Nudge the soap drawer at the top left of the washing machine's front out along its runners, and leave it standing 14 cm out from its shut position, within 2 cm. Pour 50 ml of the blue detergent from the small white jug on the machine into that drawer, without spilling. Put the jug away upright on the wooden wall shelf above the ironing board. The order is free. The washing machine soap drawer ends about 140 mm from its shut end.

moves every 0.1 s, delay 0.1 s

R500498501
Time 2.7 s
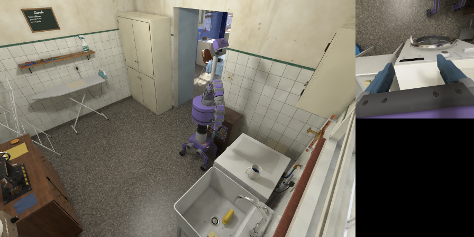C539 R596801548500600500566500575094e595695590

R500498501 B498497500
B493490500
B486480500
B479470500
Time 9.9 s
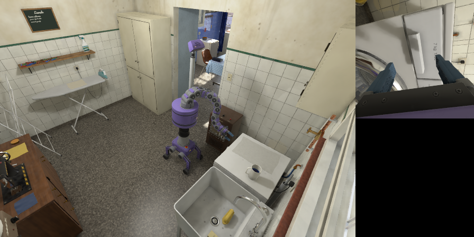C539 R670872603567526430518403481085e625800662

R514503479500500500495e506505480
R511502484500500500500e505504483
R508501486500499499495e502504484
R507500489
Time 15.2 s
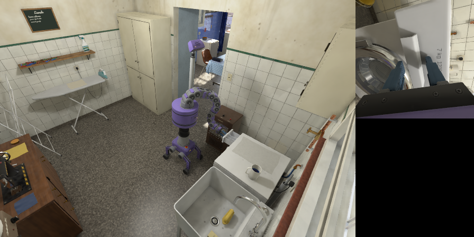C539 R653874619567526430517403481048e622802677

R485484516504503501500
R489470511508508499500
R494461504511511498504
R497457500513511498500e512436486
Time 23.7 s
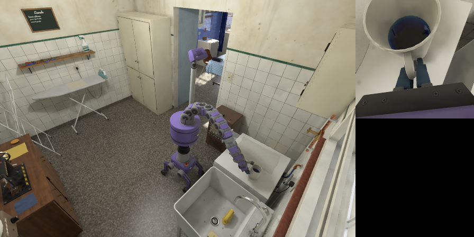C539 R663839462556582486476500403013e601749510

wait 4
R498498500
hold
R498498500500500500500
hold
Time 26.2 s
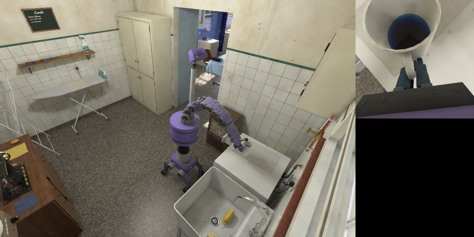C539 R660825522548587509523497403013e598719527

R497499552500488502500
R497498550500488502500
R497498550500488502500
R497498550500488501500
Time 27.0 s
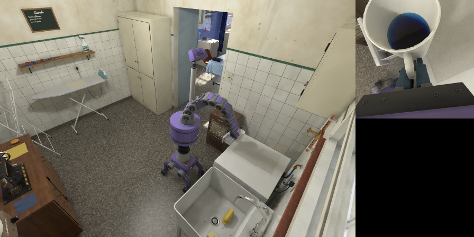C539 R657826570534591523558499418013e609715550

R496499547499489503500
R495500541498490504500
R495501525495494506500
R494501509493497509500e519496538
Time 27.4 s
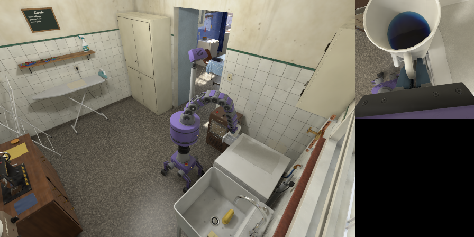C539 R656827586525594523568500427013e617712568

R494501500492499510500
R495502496491500509500
R496501497491500509500
R498499497491500509500
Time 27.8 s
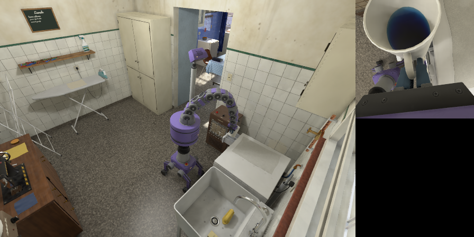C539 R654829586508599508569501428013e623712585

R496499498491500509500
R498499499491500509500
R498500499492500507500
R497500499494500505500
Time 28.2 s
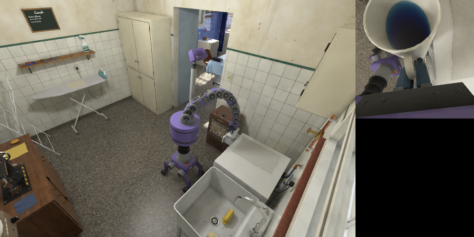C539 R653830586494600496569501428013e626716597

R497498500497501503500
hold
R500497499501500499500
hold
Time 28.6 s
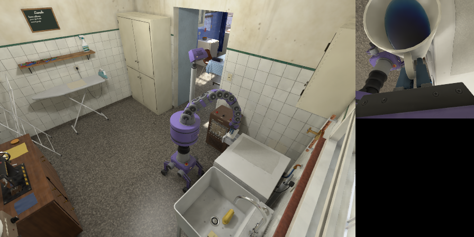C539 R653830585490599491569500427013e627718599

R499497500
hold
R498495501498500502500
R497493501496500505500
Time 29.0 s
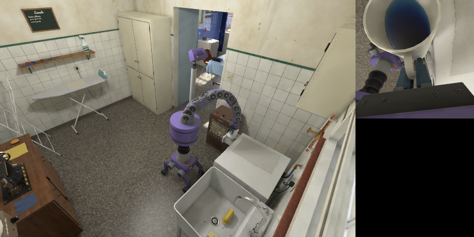C539 R653830585490599491569501427013e627718599

R497490501494500507500
R499487501493500507500
R500486501493500507500
R501487501494500506500
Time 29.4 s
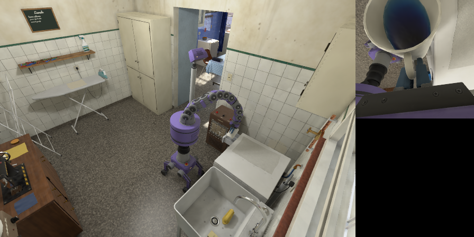C539 R653826586478595480569501428013e628720603

R500490501495500505500
R500492501496500504500
R500492501497500504500
R501493501497500502500
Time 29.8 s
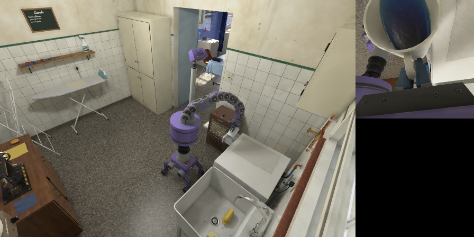C539 R653823586472592474569501428013e630722604

R499495500
hold
R499497500
hold
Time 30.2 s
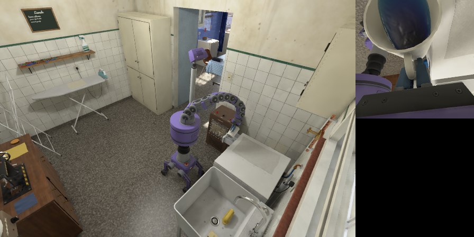C539 R654822587470591472569500428013e630722604

hold
hold
hold
hold
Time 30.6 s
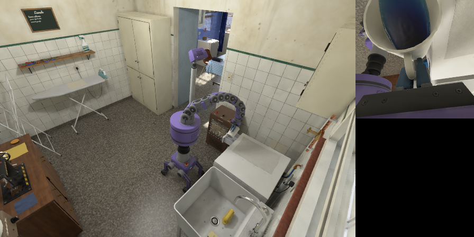C539 R654822587470591472569500428013e630722604

hold
hold
hold
hold
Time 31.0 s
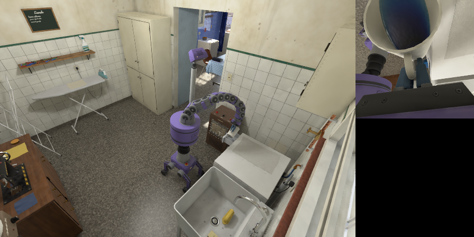C539 R654822587470591472569500428013e630722604

hold
hold
hold
hold
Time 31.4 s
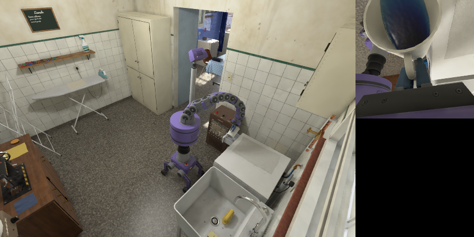C539 R654822587470591472569500428013e630722604

hold
R498498500
R497502499503500497500
R497507499507500494500
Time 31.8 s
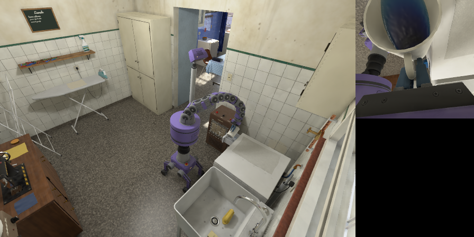C539 R654823586472592473569500428013e630722604

R495510498509500491500
R496512499510500489500
R496510499510500489500
R497505499509500491500
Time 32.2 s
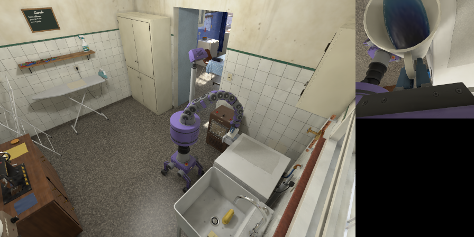C539 R652829585484598486569501427013e627719601

R497500500505500495500
R498498501502500498500
hold
hold
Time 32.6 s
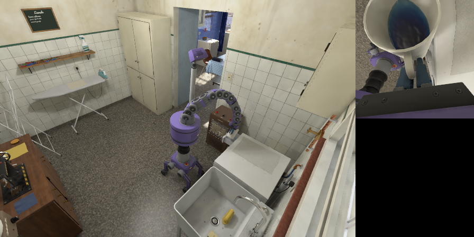C539 R652830585490599492569501428013e626717599

hold
hold
hold
hold
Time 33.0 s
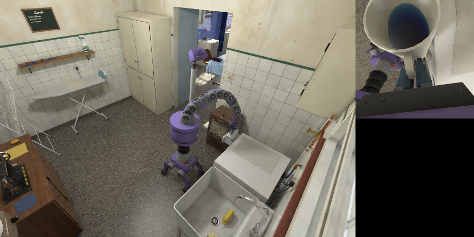C539 R652830585490599492569501428013e626717599

hold
hold
hold
hold
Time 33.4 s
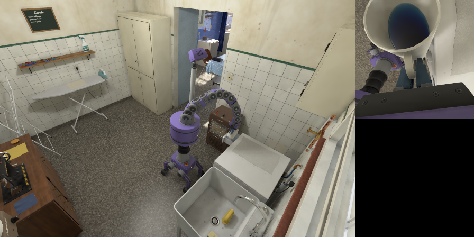C539 R652830585490599492569501428013e626717599

hold
hold
hold
hold
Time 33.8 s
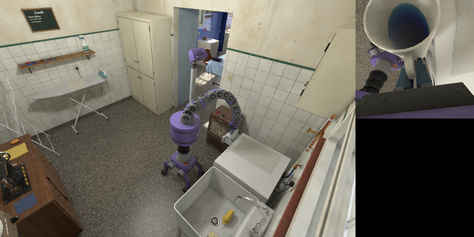C539 R652830585490599492569501428013e626717599

R500496501503500497500
R500495501506500494500
R499495501509500491500
R500494501510500489500
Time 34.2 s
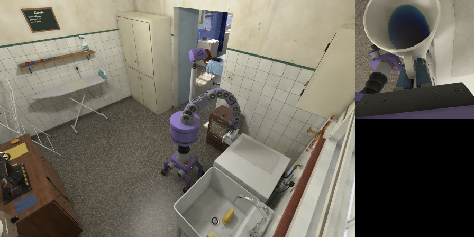C539 R653830586499600500569501428013e625714594

R500494502511500489500
R502493503511500489500
R502495503511500489500
R502495504511500489500
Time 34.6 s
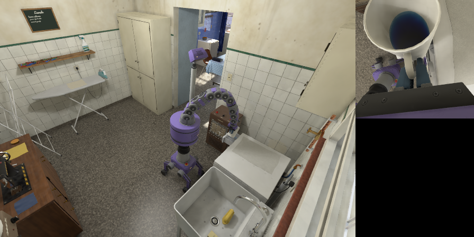C539 R654828586513598514569502428013e620712577

R502493502510501489500
R500487496510503489500
R496474486508506491500
R494462473505509493500
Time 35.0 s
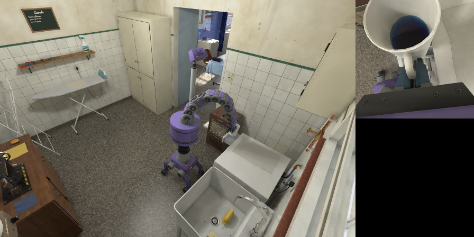C539 R654823584530591528566501425013e609711558

R492456468503511495500
R491456466501512497500
R492455465500512498500
R491455465500512498500
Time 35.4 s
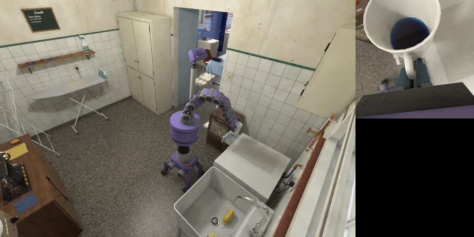C539 R652807572539589525554500416013e595697551

R491454464501512498500
R491456465501512498500
R492455464500512498500
R491455465500512498500
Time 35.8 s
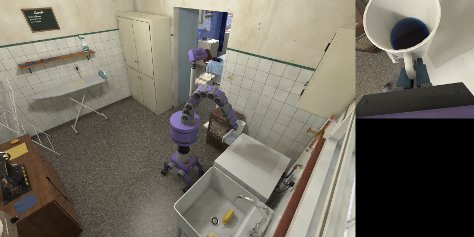C539 R648786555545587517537500407013e583683551

R491455465500512498500
R490455465501512498500
R489455465501513498500
R490455464500513498500
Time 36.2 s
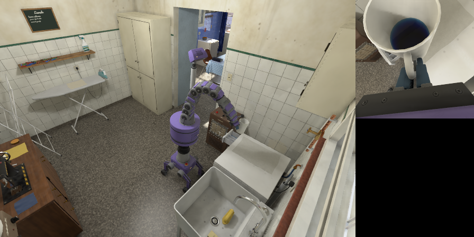C539 R645768540550586510519500402013e574672554

R491454464499512497500e484480503
R490455465500512497500e485482501
R489456465501512498500e488484502
R490455465500512498500e490485502
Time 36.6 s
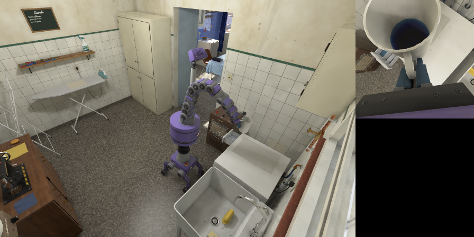C539 R641751527553585502504500400013e567664555

R490455465500513497500
R490455465500512497500
R490455465500512497500
R490456466500512497500
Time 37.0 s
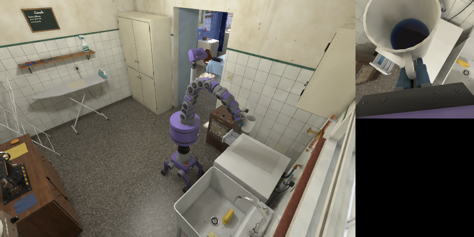C539 R638730510554584492484501401013e564658555

R490456466500512497500
R490456466499511497500
R491464472499510497500
R493472480499508497500
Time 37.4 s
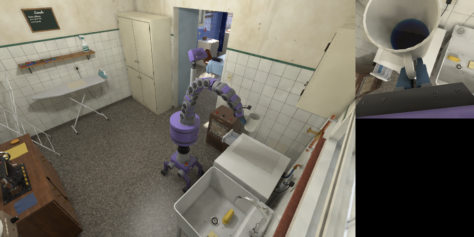C539 R634714497554583484469502405013e562654552

R496483490
hold
hold
hold
